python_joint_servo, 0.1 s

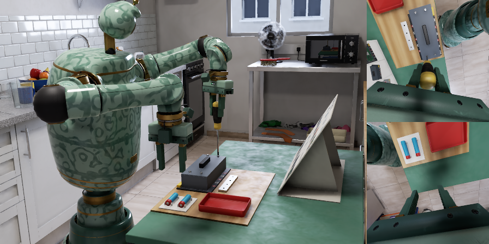R joints 117 73 -103 121 -119 109 -72, 417 -338 177, 0 1 -100, 99 -11 0, 50. L joints 120 31 -100 107 -100 100 -80, 449 96 230, -4 -7 -100, -84 54 0, 29. Torso joints 276. Base. Camera 768 -1375 568, -28 93 -24, 96 28 -3
right.servo_j([2.043, 1.270, -1.806, 2.104, -2.078, 1.898, -1.249])
right.gripper.move(0.050)
left.servo_j([2.103, 0.545, -1.739, 1.865, -1.752, 1.742, -1.403])
left.gripper.move(0.029)
torso.move(0.276)
base.move(0.000, 0.000, 0.000)

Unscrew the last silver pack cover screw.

right.servo_j([2.044, 1.269, -1.805, 2.104, -2.078, 1.899, -1.248])
left.servo_j([2.076, 0.567, -1.706, 1.892, -1.798, 1.738, -0.876])
left.gripper.move(0.019)
